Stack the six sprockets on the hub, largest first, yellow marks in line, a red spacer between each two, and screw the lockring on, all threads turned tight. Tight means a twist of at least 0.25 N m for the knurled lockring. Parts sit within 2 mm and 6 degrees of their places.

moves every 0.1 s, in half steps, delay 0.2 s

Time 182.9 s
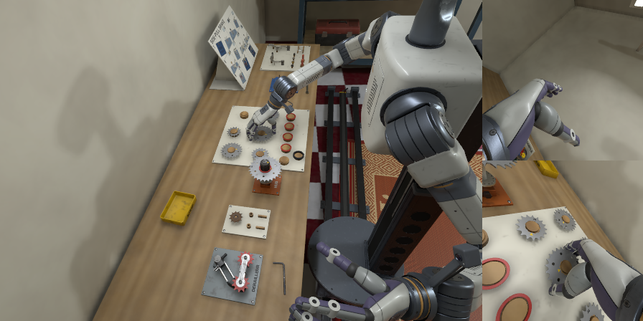C547 R503718486505600500403505476091t515505625i522611621m504611622r487610620l472604602e592659539 L515610293414486549542534584096t515512623i521394624m504394625r487393622l472396602e627669325

R498496499
R500494500
hold
hold
hold
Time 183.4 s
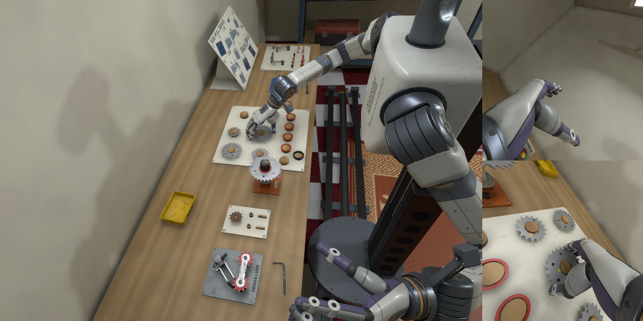C547 R503717486505600500403505476091t515505625i522611622m504611622r487610620l472604602e592659539 L515610293414486549542534584096t515512623i521394624m504394625r487393622l472396602e627669325

hold
hold
R498498499
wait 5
R499498497
Ri498488504
hold
hold
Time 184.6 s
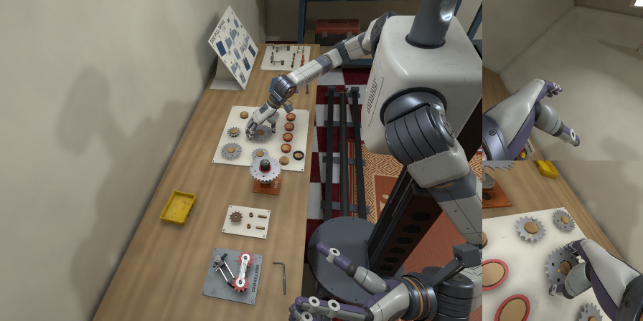C547 R502717486505600500403505476091t515505625i522611622m504611622r487610620l472604602e592659538 L515610293414486549542534584096t515512623i521394624m504394625r487393622l472396602e627669325

hold
R500492500
R500486500
R499478502500498500500
R501470498500496500500
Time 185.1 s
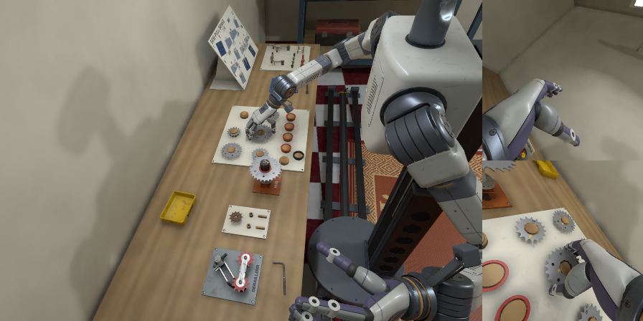C547 R502716486505600500403505476091t515505625i522611622m504611622r487610620l472604602e591658539 L515610293414486549542534584096t515512623i521394624m504394625r487393622l472396602e627669325

R500452480498490499500
R502438457497486501500
R503434431497482501500
R504442414497482501500
R503444405496480500500
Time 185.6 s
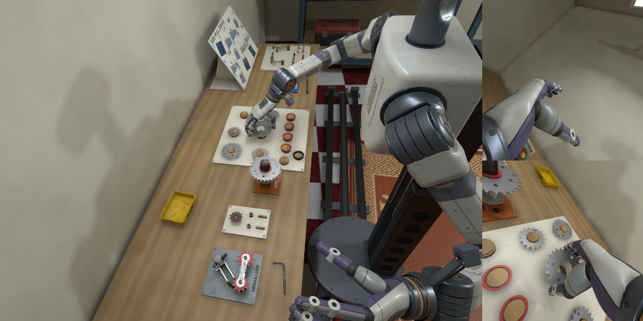C547 R503705481505600499405504469091t515505625i522611622m504611622r487610620l472604602e588657539 L515610293414486549542534584096t515512623i521394624m504394625r487393622l472396602e627669325

R505446406496482500500
R505448410497482501500
R505452417497484501500
R502462433497486501500
R502474452498490499500
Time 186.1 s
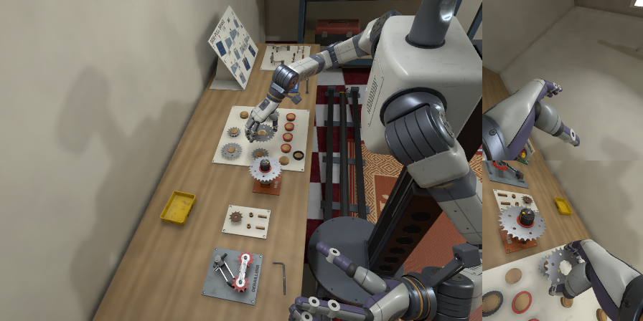C547 R504692458504600498411503454091t515505625i522611622m504611622r487610620l472604602e574662531 L515610293414486549542534584096t515512623i521394624m504394625r487393622l472396602e627669325

R502486477
hold
hold
hold
hold
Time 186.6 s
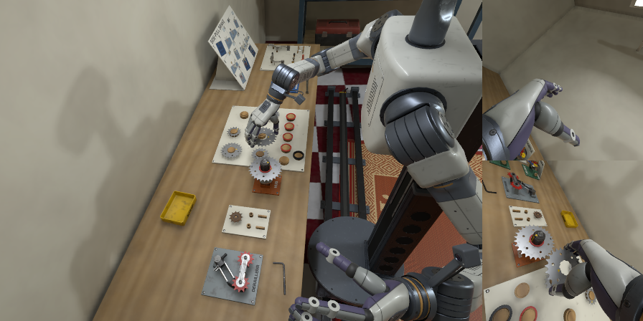C547 R504687449505600497414503449091t515505625i522611622m504611622r487610620l472604602e569663528 L515610293414486549542534584096t515512623i521394624m504394625r487393622l472396602e627669325

R501500478
R500500456i499489503
R501500435
R501500426
R502500418
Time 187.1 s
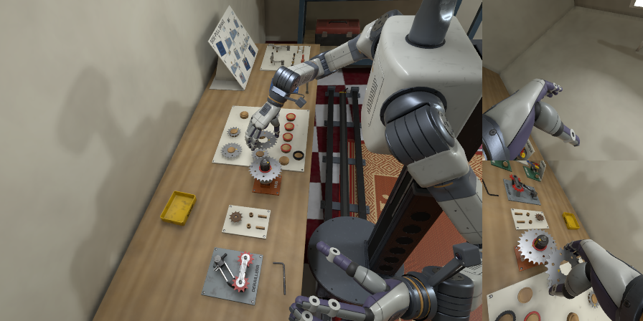C547 R504687442505600497414503449091t515505625i522611621m504611622r487610620l472604602e564665523 L515610293414486549542534584096t515512623i521394624m504394625r487393622l472396602e627669325

R500500421
R503504431501500498500
R503510444
R501518468
R499524488
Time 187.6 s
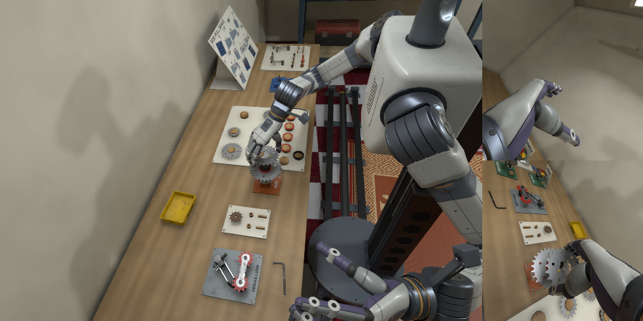C547 R505688424506600497414504449091t515505625i522611621m504611622r487610620l472604602e555670507 L515610293414486549542534584096t515512623i521394624m504394625r487393622l472396602e627668325

R500520500
R504512502
R502504501
hold
R497500501
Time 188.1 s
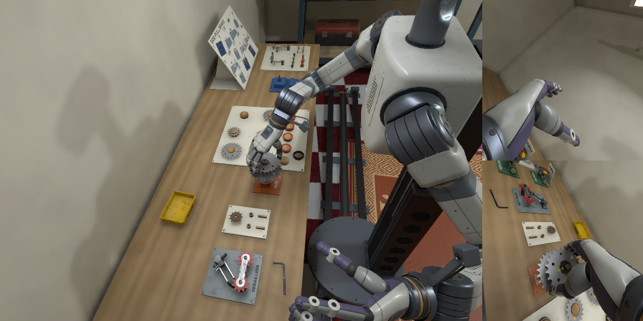C547 R505692422506600497414504449091t515505625i522611621m504611622r487610620l472604602e557672507 L515610293414486549542534584096t515512623i521394624m504394625r487393622l472396602e627669325

R497500501
R498500499
hold
R501500498
R503500499
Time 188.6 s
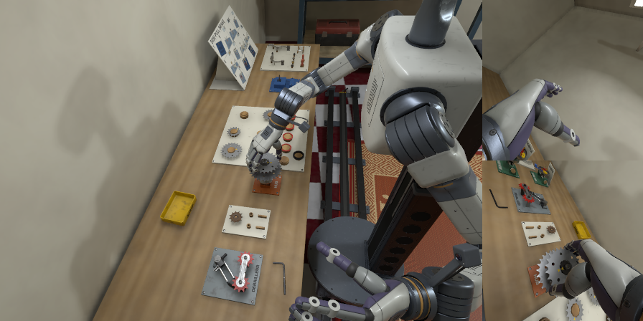C547 R504692422506600497414504449091t515505625i522611621m504611622r487610620l472604602e557672506 L515610293414486549542534584096t515512623i521394624m504394625r487393622l472396602e627669325

R502500501
R501502503
R499502502
hold
hold
hold
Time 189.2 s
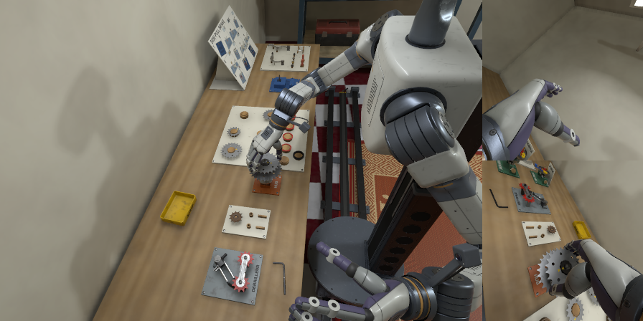C547 R505693422506600497414504449091t515505625i522611621m504611622r487610620l472604602e557672507 L515610293414486549542534584096t515512623i521394624m504394625r487393622l472396602e627669325

hold
hold
R500500500
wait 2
R500502500
R500504500
R500504500
R500504500
R500510500
R500514500
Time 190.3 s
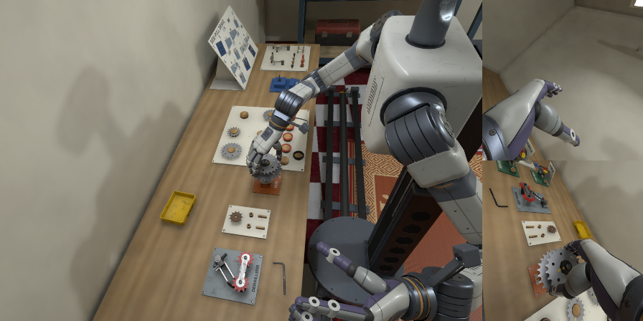C547 R505694422506600497414504449091t515505625i522611621m504611622r487610620l472604602e557672507 L515610293414486549542534584096t515512623i521394624m504394625r487393622l472396602e627669325

R500516500
R500514500
hold
Rt500515501i499492503m501496501r500499500
Rt500505500i500497501m500499500
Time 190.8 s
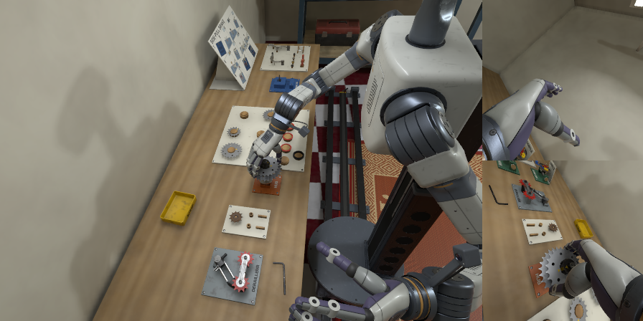C547 R505697422506600497414503449091t515505625i522611621m504611622r487610620l472604602e559673507 L515610293414486549542534584096t515512623i521394624m504394625r487393622l472396602e627669325

Rt500499499i500501499m500501499r500501499l500501499
Rt500497499i500503498m500503498r500503498l500503498
Rt500496499i500505497m500505497r500505497l500505496
Rt501483497i499516488m500514490r500516489l500512490
Rt501475494i499513490r501513490l498515487
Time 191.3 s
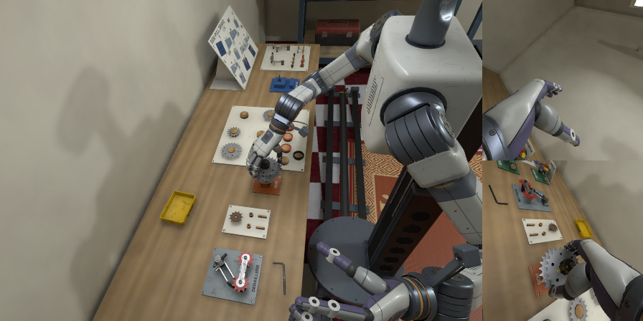C547 R505697422506600497414504449096t515502624i522614620m504614620r487613618l472606601e559673507 L515610293414486549542534584096t515512623i521394624m504394625r487393622l472396602e627669325

Rt500478492i499511491m500511492l498513488
Rt500487493i500504496m500506495r500506495l498508491
Rt497496496l500501498
Rt500500499i500499500r500501500l501497503
Ri500496503m500498502r500495504l501495505
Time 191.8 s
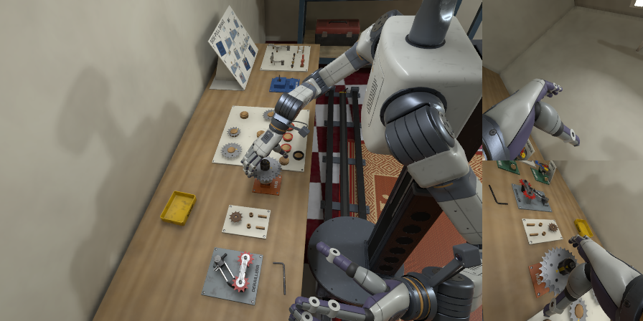C547 R505697422506600497414504449096t515474616i521629607m504630608r488630605l470623586e559673507 L515610293414486549542534584096t515512623i521394624m504394625r487393622l472396602e627669325

Rt501500501i500494506m500494506r500492506l501495505
Ri500492507m500492507r500493506
Ri500492507m500491508r500494505
Rt500500499m500494505
Rt500500499i500497502
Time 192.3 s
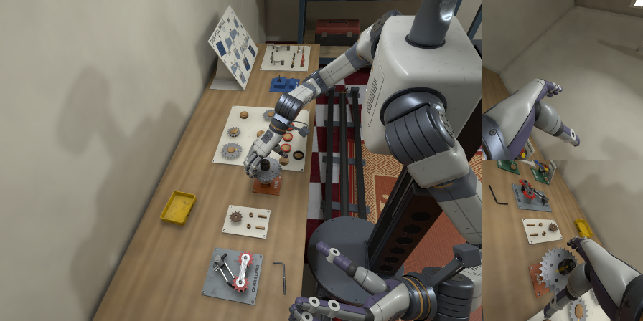C547 R505697422506600497414504449096t515475617i521621615m504622616r488621613l472614595e559673507 L515610293414486549542534584096t515512623i521394624m504394625r487393622l472396602e627669325

hold
R500498500t500501500
R500484500
R500468500
R500460500
R500466500
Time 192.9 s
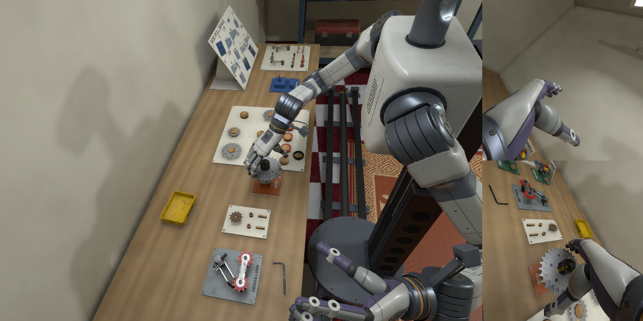C547 R505696422506600497414504449096t515476616i521617617m504619618r488619614l472614595e558673507 L515610293414486549542534584096t515512623i521394624m504394625r487393622l472396602e627669325

R500478500
hold
hold
hold
hold
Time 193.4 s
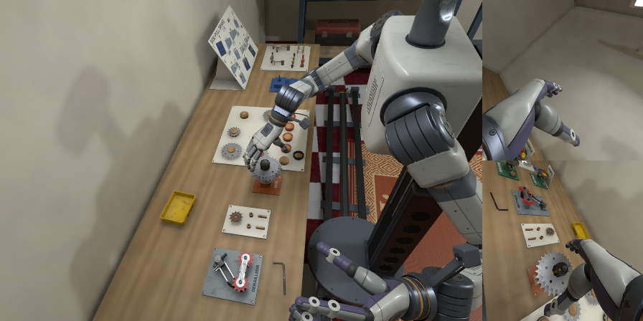C547 R505689422506600497414504449096t515476616i521617617m504619618r488619614l472614595e555671506 L515610293414486549542534584096t515512623i521394624m504394625r487393622l472396602e627669325

Rt500502502i501497502m501498501r499491503l499500500
Rt501506505i502492506m501494504r499457502l501479511
Rt500511506i502490506m502490505r501429477l504445506
Rt502509505i502491505m502490506r503440456l507430478
Rt500506502m501494503r502469458l505453456
Rt499502501r501494477l502483464
Rr501499490l500499482
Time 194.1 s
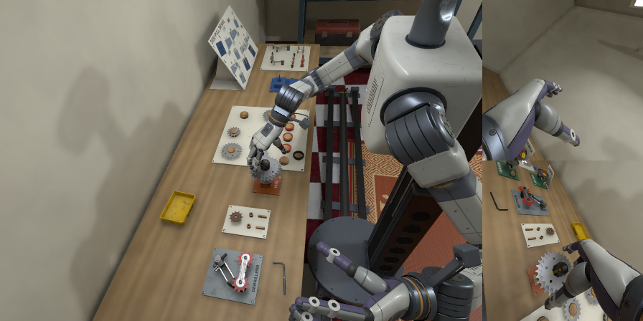C547 R505689422506600497414504449096t516487623i524606624m506608625r489543583l478545588e555671506 L515610293414486549542534584096t515512623i521394624m504394625r487393622l472396602e627669325

Rr500500494l501500494
Rr500500498l501500498
R500492500t500502501i500499501m500498501r500500499l501500499
R500470500m500498500
R501452503499498502500i500497501m500499500
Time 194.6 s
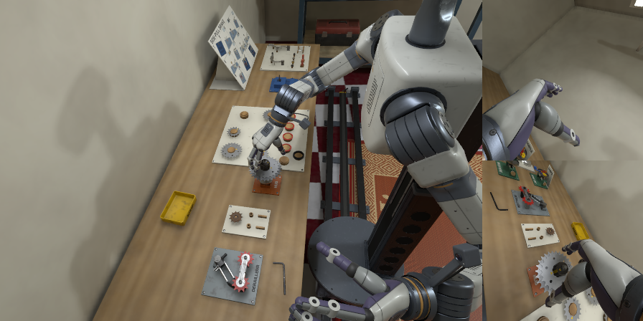C547 R505689422506600497414504449096t515487623i524606624m506607625r490541567l479539560e555671506 L515610293414486549542534584096t515512623i521394624m504394625r487393622l472396602e627669325

R505448509t500509502i500494501m500494500r500500498l500500499e478478510
R509458519501498503500t500504501i500498500m500499500r500500499
R513478530t500509502m500497501r500500499
R518500539501498503500t500501500i500506498m500498500r500500501l500500501
R521516545t500501499i500503498m500496499
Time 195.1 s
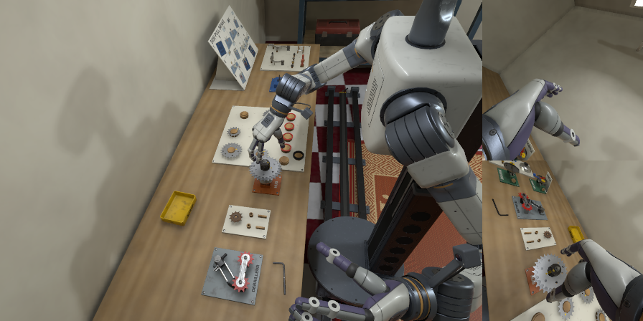C547 R506679425504600497415502448090t515495625i524596627m506602625r490540566l479539559e552667509 L515610293414486549542534584096t515512623i521394624m504394625r487393622l472396602e627669325

R525524551t500501499i500503498m500496499
R525528555499498502500t500502499m500495500
R526530558t500504500i500497498m500494500
R528532559501498503500
R528534559t500505500i501505498m500495500
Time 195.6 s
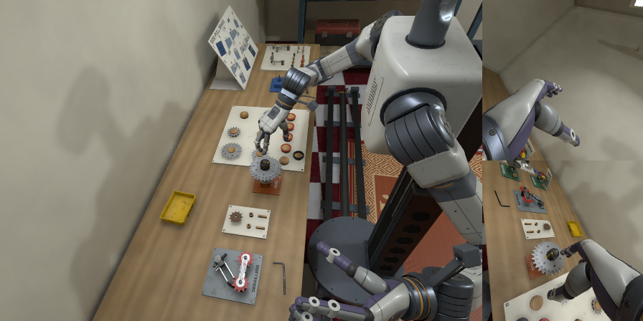C547 R511683437502600497415501447082t515499624i523596627m506596625r490540567l479539560e566667522 L515610293414486549542534584096t515512623i521394624m504394625r487393622l472396602e627669325

R527534561501498503500t500509500i500505500m500496500r500500499l500500499
R526532560t500502500i500501500
R528532559501498503500t500502500i500497500
R527534556t500508500i500496500m500495500r500500498l500500499
R524538553501498503500t500504500i500494500r500500501l500500501
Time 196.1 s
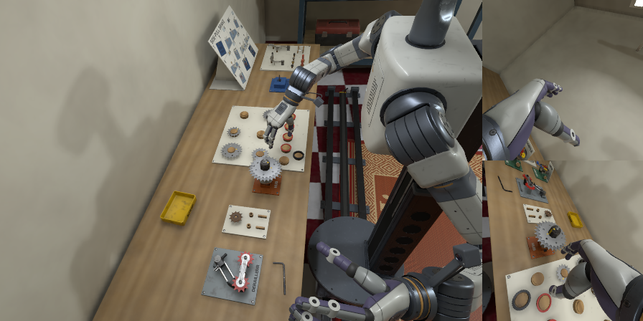C547 R518692452501600498416499446072t515506624i523596626m506589625r490540566l478539559e584661536 L515610293414486549542534584096t515512623i521394624m504394625r487393622l472396602e627669325

R520544544t500504500i500490500m500495501r500500501
R514550533499498502500i500490500m500496501
R510554522499498502500t499503500i500491500m500496500
R506554511t500507500i500501500m500496499r500500499l501500499
R503544503502498501500t500501500i500499500m501498500r499500500l501500500
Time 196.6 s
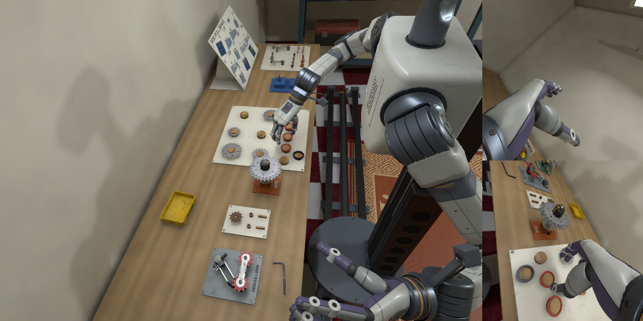C547 R523702463499600498417498444056t515512624i523584626m506582626r490540566l478539560e597654542 L515610293414486549542534584096t515512623i521394624m504394625r487393622l472396602e627669325

Rt500503500i500497500m500497500r500500499
R498506499t500498500i500499499m501500500r500500501
Ri500498500m500501500
R500500500i500499500
hold
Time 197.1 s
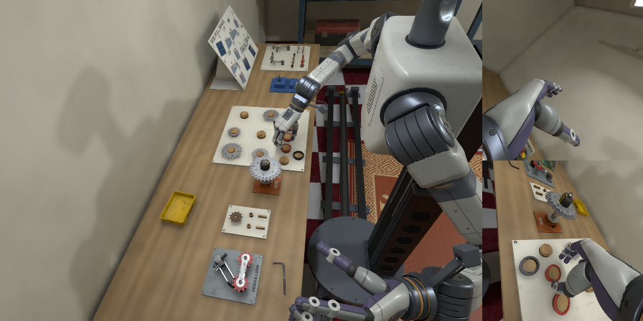C547 R524709464498600499418498443050t515515624i523581625m507579625r490540566l479539560e598656541 L515610293414486549542534584096t515512623i521394624m504394625r487393622l472396602e627669325

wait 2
R502516501
R503530503
R504538502
R500532500
R500520500
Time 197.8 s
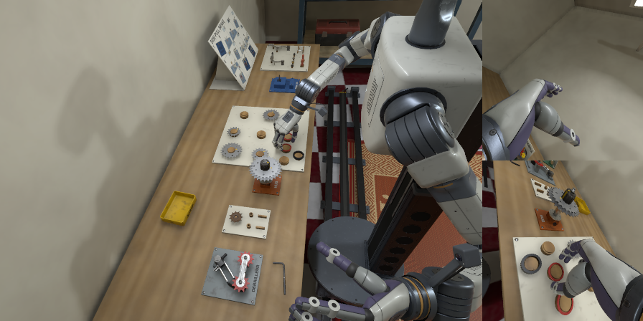C547 R524714464498600499418498443051t515514624i523580626m506580625r490540567l479539560e600657541 L515610293414486549542534584096t515512623i521394624m504394625r487393622l472396602e627669325

R500508500
Rr500500499
R500502500
Rt500505500i500495500m500495500
hold
Rt500505500i500495500m500495500
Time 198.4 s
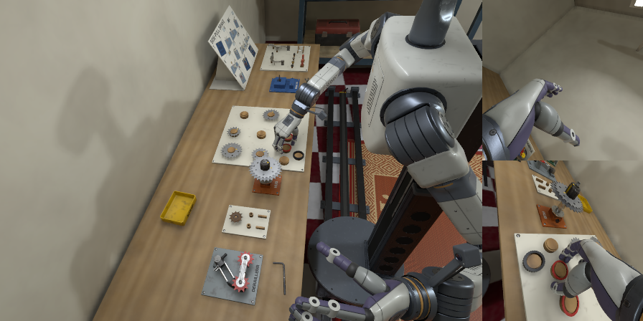C547 R524717464498600499418498443049t515515625i523579626m506579625r490540566l479539560e600658540 L515610293414486549542534584096t515512623i521394624m504394625r487393622l472396602e627669325

Rt500504500i500494500m500495500
Rt500504500i500494500m500495500
Rt500501500i500499500m500499500
Rt500504499i500499499m500499499r500500498l500500498
Rr500500497
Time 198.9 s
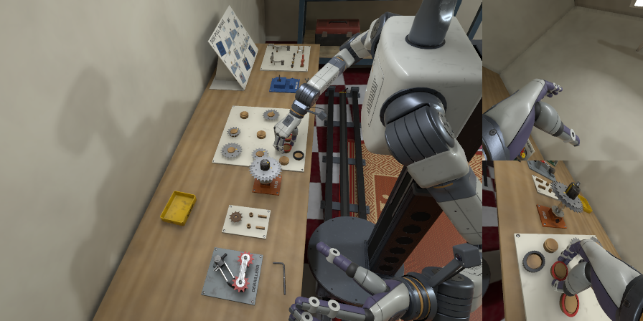C547 R524717464498600499418498443040t515518625i524573626m506573626r490540566l479539560e600658540 L515610293414486549542534584096t515512623i521394624m504394625r487393622l472396602e627669325

Rt500505499i500497499m500497499l500500498
Ri500496500r500501498l500501498
hold
hold
R500492500
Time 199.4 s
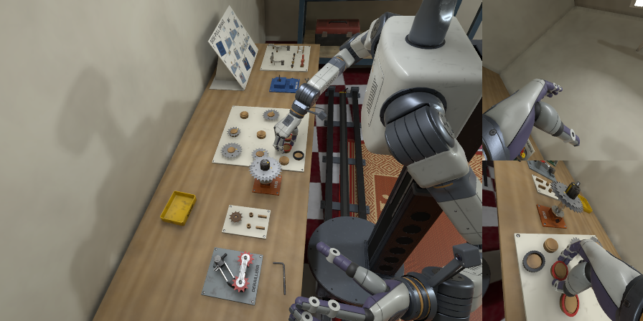C547 R524717464498600499418498443039t515519624i524573626m506573625r490541562l478540557e600658540 L515610293414486549542534584096t515512623i521394624m504394625r487393622l472396602e627669325

R500482500
R500464500
R500448500
R500430500
R499418497
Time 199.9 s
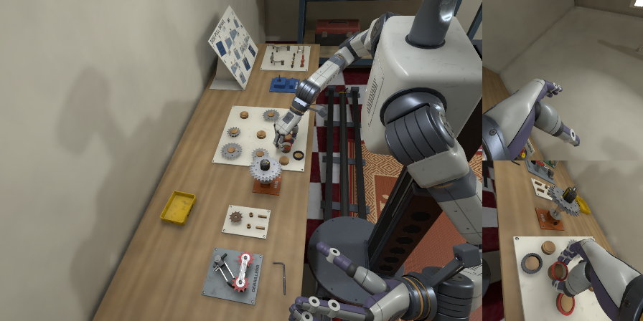C547 R524710464498600499418498443039t515519624i524573626m506573625r490541562l478540556e599656541 L515610293414486549542534584096t515512623i521394624m504394625r487393622l472396602e627669325

R499412497t502505500r500500499l501500499
R496412494
R490416482
R483424466
R470440445
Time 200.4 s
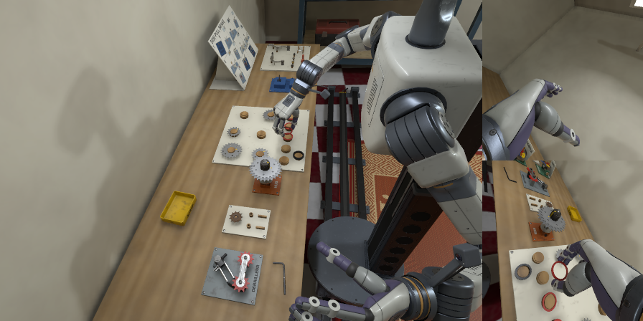C547 R524691464498600499418498443039t516519625i524573626m506573625r490541562l479540556e595651544 L515610293414486549542534584096t515512623i521394624m504394625r487393622l472396602e627669325

R460458427502498501500e398544445
R454482418e395546431
R453496415
R454506413
R454508413499500502500t499505499m500498500
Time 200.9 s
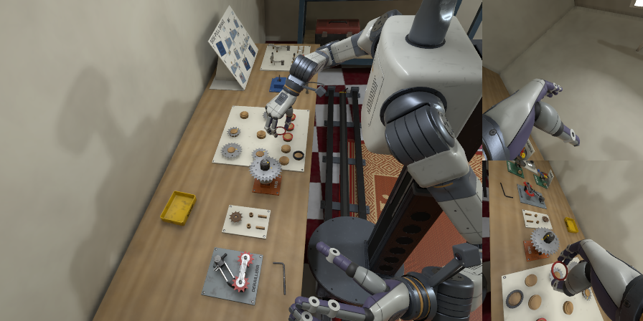C547 R514680446498600500418498443039t516519625i524573626m506573625r490541561l479540556e569661530 L515610293414486549542534584096t515512623i521394624m504394625r487393622l472396602e627669325

R455514416
R457518421
R467520437
R477518454
R488510479
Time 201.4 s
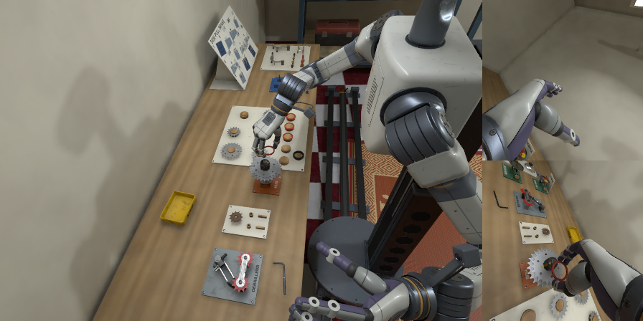C547 R503684425498600500418498443039t515519624i524573626m506573626r490541561l479540556e554668510 L515610293414486549542534584096t515512623i521394624m504394625r487393622l472396602e627668325

hold
hold
hold
hold
R500512500499500502500
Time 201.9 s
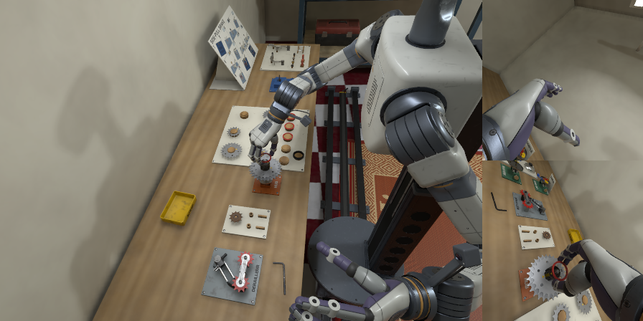C547 R501685423497600499418497443039t515519624i524573626m506573626r490541561l479540556e553668508 L515610293414486549542534584096t515512623i521394624m504394625r487393622l472396602e627669325

R500524500498500504500
R500532500
R500530500
R502522501
hold
R502504501
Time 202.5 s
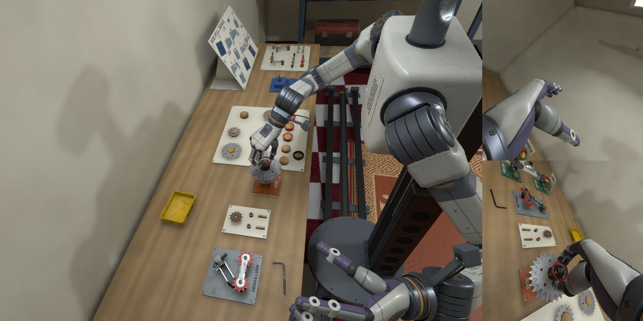C547 R501691423496600499418496443039t515519624i524573626m506573626r490541561l479540556e557671509 L515610293414486549542534584096t515512623i521394624m504394625r487393622l472396602e627669325

R499502502
R497502501t501505499i499497499
R496500500
R497500497
R502500496
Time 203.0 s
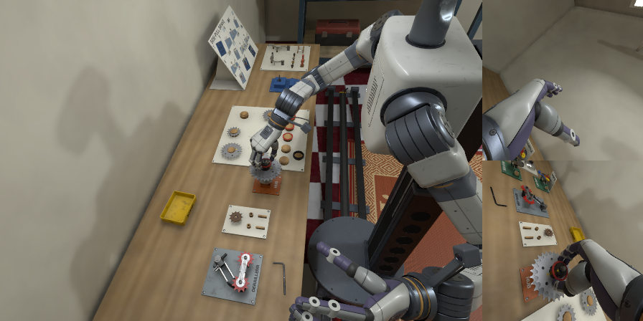C547 R501692423495600499418496443039t515519624i524573625m506573626r490541561l479540556e557671509 L515610293414486549542534584096t515512623i521394624m504394625r487393622l472396602e627669325

hold
R504500500
R503502503
R500502504
R497502501
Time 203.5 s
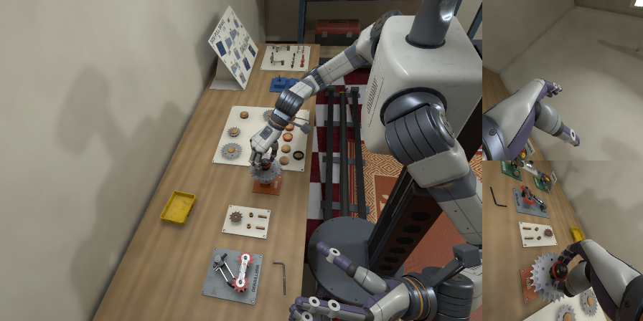C547 R501692423495600499418495443039t516519624i523573625m506573626r490541561l479540556e557671509 L515610293414486549542534584096t515512623i521394624m504394625r487393622l472396602e627669325

R496500498
R499500497
R501500498
R503502499
R504500500
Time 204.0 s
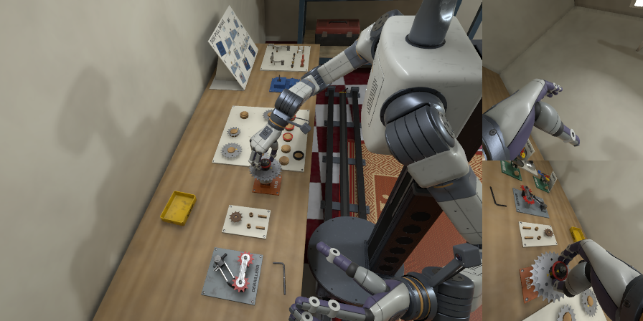C547 R501692423495600499418496443039t516519624i523573625m506573626r490541561l479540556e557671509 L515610293414486549542534584096t515512623i521394624m504394625r487393622l472396602e627669325

R501500503
hold
R497502501
hold
hold
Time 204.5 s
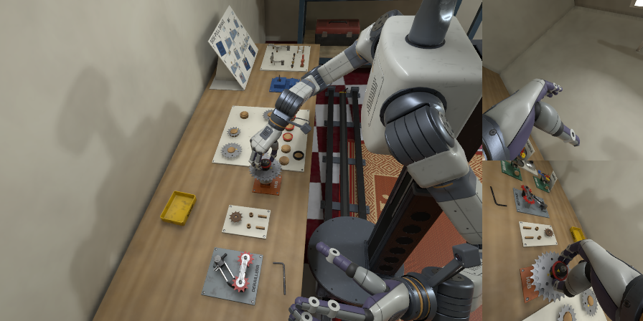C547 R501692423495600499418496443039t516519624i523573625m506573626r490541561l479540556e557671509 L515610293414486549542534584096t515512623i521394624m504394625r487393622l472396602e627669325

R500500500
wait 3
R500508500
R500514500
R502516501
R500510500
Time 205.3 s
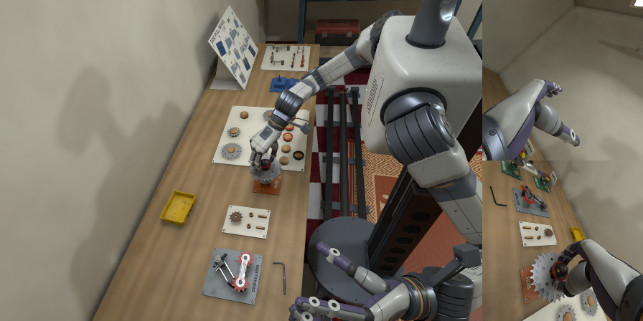C547 R501693423495600499418496443039t516519624i523573625m506573626r490541561l479540556e558672509 L515610293414486549542534584096t515512623i521394624m504394625r487393622l472396602e627669325

R500506500
Rt500503500i500498500
Rt500501500i500499500m500499500
Rt500499500i500501500m500501500
Rt500497500i500503500m500504500
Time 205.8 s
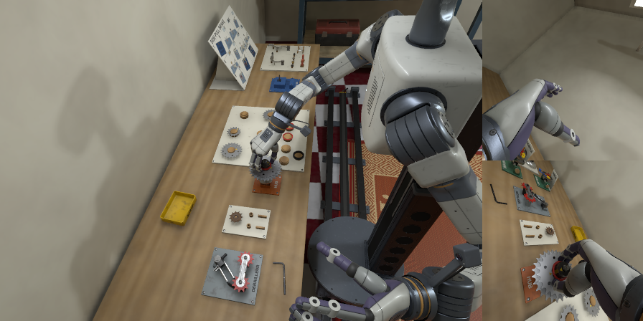C547 R501695423495600499418496443039t516519624i524573625m506573626r490541561l479540556e558672509 L515610293414486549542534584096t515512623i521394624m504394625r487393622l472396602e627669325

Rt500495500i500505500m500506500
Rt500492500i500506500m500508500r500500502l500500502
Rt499492501m500507500l500499502
Rt499493500m500505499r500499503l500499502
Rt499494500r500500502l500500502
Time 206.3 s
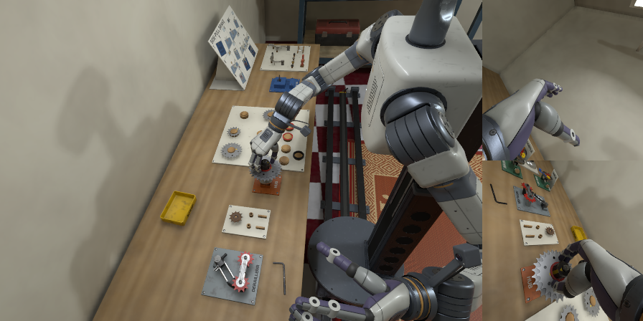C547 R501695423496600499418496443051t516514624i524580625m506581626r490541563l479540557e558672509 L515610293414486549542534584096t515512623i521394624m504394625r487393622l472396602e627669325

Rm500500499r500500502l500500502
Rt500500501m500497500
Rt500506500i500498500m500499500
Rr500500498l500500498
Rr500500497
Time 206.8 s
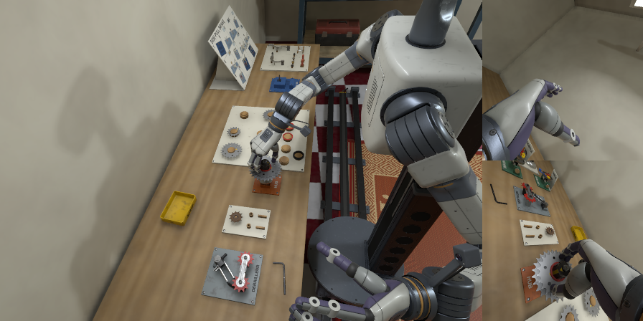C547 R501695423496600499418496443056t515510625i524581625m506582625r490540566l479539559e558672509 L515610293414486549542534584096t515512623i521394624m504394625r487393622l472396602e627669325

R500492500i500501500m500500501l501500498
R500472500500496500500t500502500
R490464508500494500500t501500500m500499500
R477474527500492500500t500498500i500502500m500500499r500500501l500500501
R463496547500490500500t500494500i500505500m500503500r500500502l500500502
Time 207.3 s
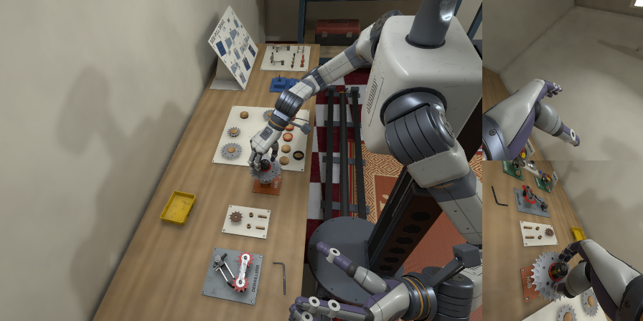C547 R501691423496600499419496441052t515515624i524580625m506582625r490540563l479539557e556670509 L515610293414486549542534584096t515512623i521394624m504394625r487393622l472396602e627669325

R453510560501490498500t500493500i500506500m500504500
R448518567501488498500t500492500i500506500m500506500r500500502l500500502
R445520568501488498500m500504500l500500501
R448522567500488500500t500495500i500505500m500505500
R449522565500490500500i500503500
